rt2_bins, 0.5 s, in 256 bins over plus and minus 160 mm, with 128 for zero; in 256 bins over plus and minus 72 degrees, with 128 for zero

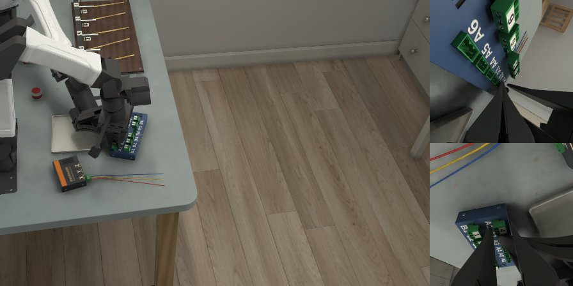R 352 -307 45, 8 24 -97, -94 35 1, 25. L 363 -278 37, 29 -83 -48, 24 -42 88, 0. Camera 279 -1362 1248, 21 63 -75, 97 -22 9

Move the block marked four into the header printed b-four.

0 128 127 128 128 128 128 241 128 128 128 128 128 128 255
